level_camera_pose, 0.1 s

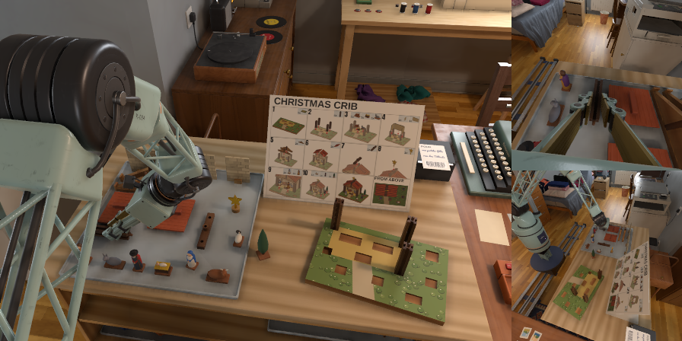R -396 849 718, -70 71 11, 16 0 99, 21. Base. Camera 888, -1 67 74, 100 2 0
R401712429430571511516500599021 B500500500

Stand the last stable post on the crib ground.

R401708429430571511516500599000
